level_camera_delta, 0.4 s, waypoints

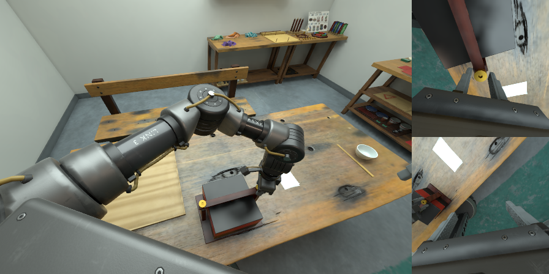R 548 338 162, 0 100 0, 96 0 -28, 110. L 217 591 256, 0 100 0, 26 0 97, 37. Base. Head 16 48. Camera 1547, 0 74 67, 100 0 0

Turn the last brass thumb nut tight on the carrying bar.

R500500500 L500501500500403500500 B500500500
